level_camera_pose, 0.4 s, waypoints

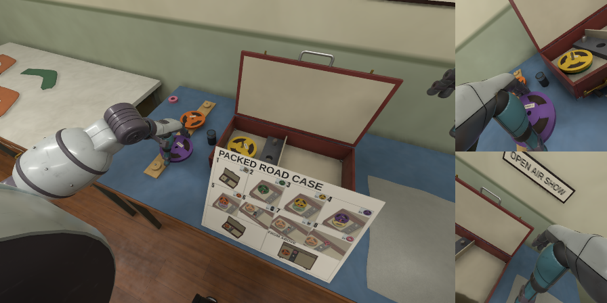R 461 237 303, 0 100 0, 40 0 92, 119, tips 21 -14 152, 30 130 154, 6 130 155. L -197 542 444, -1 100 1, -36 1 -93, 119, tips 21 14 152, 30 -129 154, 5 -127 154. Base. Head 23 52. Camera 653, 0 79 62, 100 0 0
R615559326500600500540500592119t500500500i500500500m500500500 L451635361499600501464501407119t500500500i500500500m500500500 B500500500 E500500

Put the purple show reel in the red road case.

R615559326500600500539500592119 L474631366500600501456501410107t501459505i499527505m501516500
